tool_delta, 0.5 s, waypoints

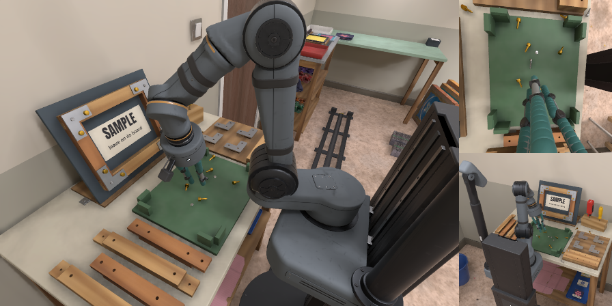R -62 510 521, 15 95 28, 93 -24 28, 26. Base. Camera 582, 4 62 79, 100 -7 0

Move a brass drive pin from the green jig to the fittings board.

R537470530530477482500
